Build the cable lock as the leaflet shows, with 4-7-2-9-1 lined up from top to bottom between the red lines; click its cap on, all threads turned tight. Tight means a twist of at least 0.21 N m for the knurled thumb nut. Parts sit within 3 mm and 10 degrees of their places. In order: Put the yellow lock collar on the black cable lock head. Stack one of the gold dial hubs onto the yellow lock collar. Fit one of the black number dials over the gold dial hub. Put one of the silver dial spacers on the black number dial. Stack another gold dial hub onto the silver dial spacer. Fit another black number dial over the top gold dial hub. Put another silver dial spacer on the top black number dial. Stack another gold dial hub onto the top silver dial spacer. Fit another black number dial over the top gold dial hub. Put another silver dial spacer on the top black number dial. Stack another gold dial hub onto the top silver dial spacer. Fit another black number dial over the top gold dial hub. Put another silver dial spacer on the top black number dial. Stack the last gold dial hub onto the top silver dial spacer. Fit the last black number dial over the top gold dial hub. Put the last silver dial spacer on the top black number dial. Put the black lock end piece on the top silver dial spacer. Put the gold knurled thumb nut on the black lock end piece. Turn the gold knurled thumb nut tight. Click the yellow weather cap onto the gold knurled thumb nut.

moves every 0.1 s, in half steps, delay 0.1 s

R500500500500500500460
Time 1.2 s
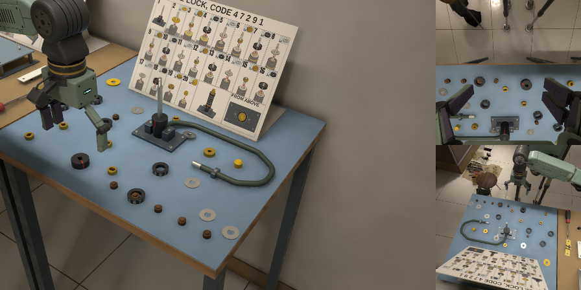C538 R444636426500600500416500554120e368599470

R499500512500500500460
R499502531500498500460
R497504561500494500460
R497506590500490500460
R497506611500488500460e453506490
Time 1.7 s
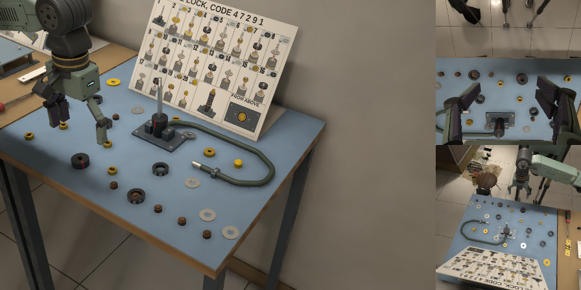C538 R443637439500600500414500550093e364604471

R498506621500486500460e454490483
R497506629503482499467e470502491
R498508631503482499500e487514501
R497508633503480499500e495514504
R496506630503480499500e498492496
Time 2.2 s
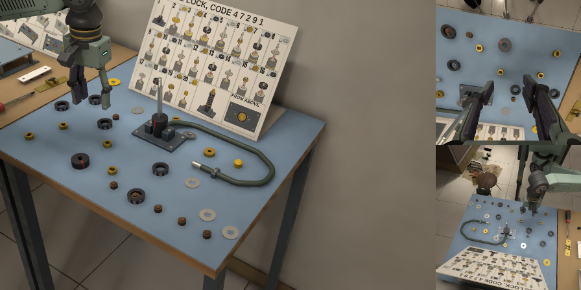C538 R443639473500600499407500536050e357606470

R495506629503480499500e503478492
R497506633503480499500e519486501
R497506633503480499500
R498508631503480499500
R499508627503480499500
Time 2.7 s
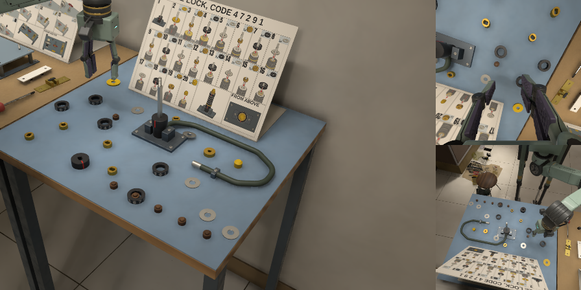C538 R441641508500600498402501518051e363604471

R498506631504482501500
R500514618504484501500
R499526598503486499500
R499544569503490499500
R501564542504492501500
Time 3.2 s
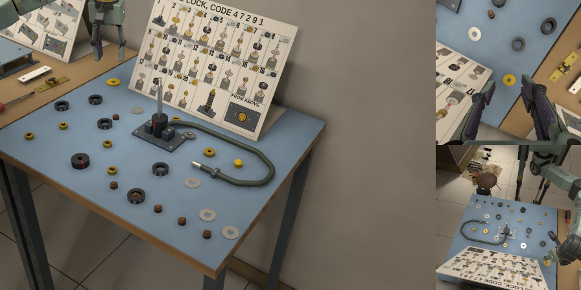C538 R440647537500600498400500504051e379609475

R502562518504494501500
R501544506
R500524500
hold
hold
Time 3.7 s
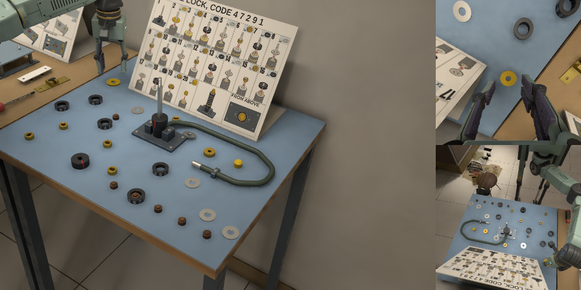C538 R440657539500600500400500502051e378614476

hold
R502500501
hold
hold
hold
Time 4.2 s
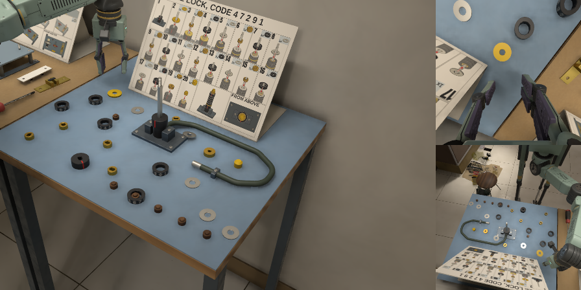C538 R441657539500600500400500502051e378614476

R501486498500490500500
R499472497500480500500
R501456496500466500500
R501446496500454500500
R501450491500454500500
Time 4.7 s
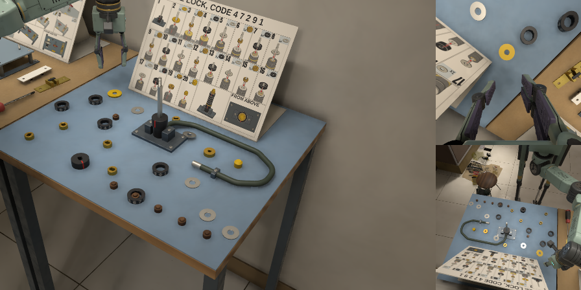C538 R441648538500600500403500477051e380609475

R503466485500458500500
R505492482500460500500
R506518477500460500500
R505540472500448500500
R507552468500438500500
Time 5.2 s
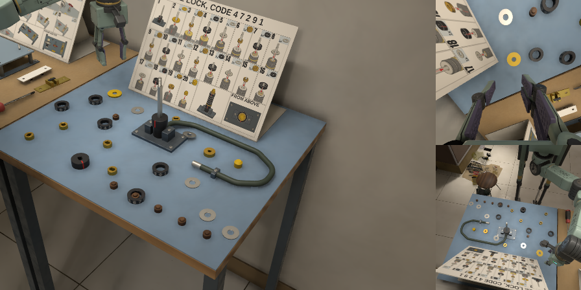C538 R442648533500600501421500439051e376608474

R506552470498444499500
R505546475498456499500
R505536482498470499500
R502522489500484500500
R501510496500492500500
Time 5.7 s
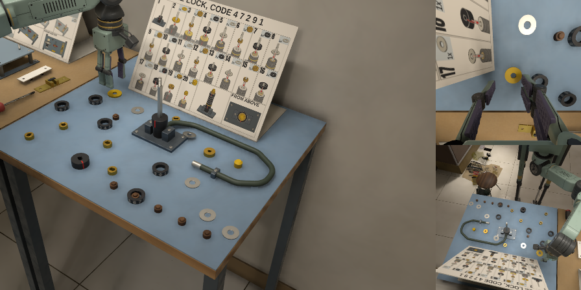C538 R443660527500600500448500414051e370611475

hold
R500500500
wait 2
R500482500500508500500
R500460500500518500500
R500434500500530500500
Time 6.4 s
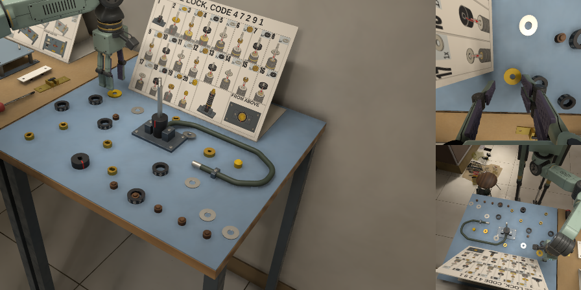C538 R443657527500600500446500416051e371610475

R502416501500544500500
R500402500500556500500
R501402498500562500500
R501418498500556500500
R501440498500544500500
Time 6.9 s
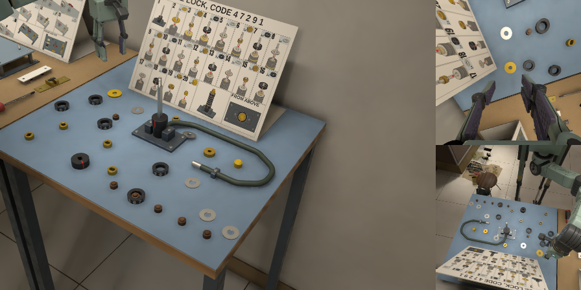C538 R443633526501600500413501450051e378600472

R499474497502530501500
R499504497502524501500
R501536496499532502500
R501562496499542502500
R502588494500556500500
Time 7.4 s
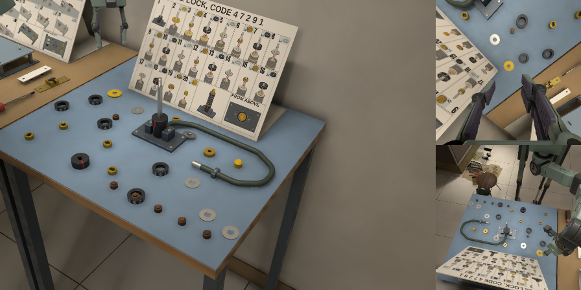C538 R444633525500600500402500481051e376602473

R500602493500562500500
R500596493500554500500
R502578494500542500500
R501554496498528499500
R501534498498514499500
